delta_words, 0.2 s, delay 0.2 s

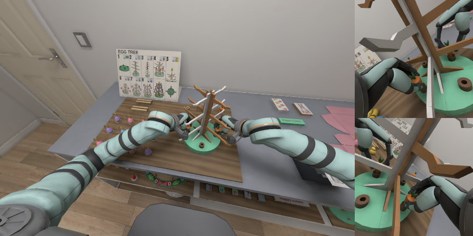R 172 429 315, -26 96 15, -13 -18 97, 17, tips 13 24 105, 21 54 105, 6 53 105. L 39 431 332, 33 94 8, -36 20 -91, 16, tips 13 -25 105, 20 -54 106, 5 -55 105. Base. Head 10 41. Camera 518, -2 74 67, 100 2 0

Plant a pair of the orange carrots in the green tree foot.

R right 1 down 11 close 15t500506498i499497499m500497499 L down 11 away 1 tipaway 0 close 15t501493498i499504499m500503499 B500500500
